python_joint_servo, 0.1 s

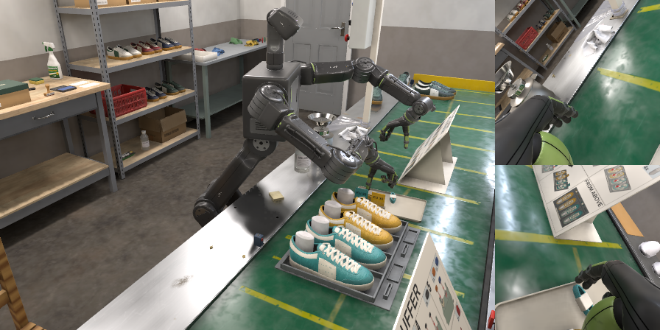R joints 60 21 -89 101 28 -64 59, 458 31 54, 2 -2 -100, 87 50 0, 86, tips 15 -3 125, 23 98 126, 6 97 125, -10 40 66, -21 40 59. L joints 96 24 -126 56 107 -102 165, 517 307 142, -3 -2 -100, 76 -65 0, 94, tips 15 7 124, 21 -101 126, 4 -101 125, -13 -102 121, -28 -99 105. Torso joints 427. Base. Camera 356 -1493 837, -26 87 -43, 96 28 -1
right.servo_j([1.050, 0.369, -1.560, 1.755, 0.495, -1.122, 1.028])
right.gripper.move(0.086)
right.move_thumb(0.015, -0.003, 0.125)
right.move_index(0.023, 0.098, 0.126)
right.move_middle(0.006, 0.097, 0.125)
right.move_ring(-0.010, 0.040, 0.066)
right.move_little(-0.021, 0.040, 0.059)
left.servo_j([1.669, 0.411, -2.202, 0.979, 1.872, -1.783, 2.887])
left.gripper.move(0.094)
left.move_thumb(0.015, 0.007, 0.124)
left.move_index(0.021, -0.101, 0.126)
left.move_middle(0.004, -0.101, 0.125)
left.move_ring(-0.013, -0.102, 0.121)
left.move_little(-0.028, -0.099, 0.105)
torso.move(0.427)
base.move(0.000, 0.000, 0.000)

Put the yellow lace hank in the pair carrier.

right.servo_j([1.017, 0.346, -1.533, 1.778, 0.421, -1.268, 1.171])
left.move_index(0.020, -0.101, 0.125)
left.move_middle(0.004, -0.102, 0.125)
left.move_ring(-0.013, -0.101, 0.122)
